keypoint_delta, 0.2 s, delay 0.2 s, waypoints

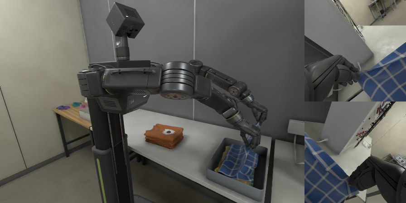R 379 345 527, 9 100 -1, 79 -8 -61, 0, tips 13 28 105, 18 40 105, 4 41 107, -10 38 102, -23 40 91. L 534 330 703, 6 100 -6, -77 9 64, 0, tips 14 -41 104, 20 -45 107, 3 -37 105, -11 -39 102, -23 -40 92. Base. Camera 547, -2 25 97, 100 6 0

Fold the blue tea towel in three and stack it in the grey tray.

R519540480502500500502500500t504530485i498485492m500489494r500501500l500500500 L520540480500500500500500500t503472484i496521490m501508495r500500500l500500500 B500500500
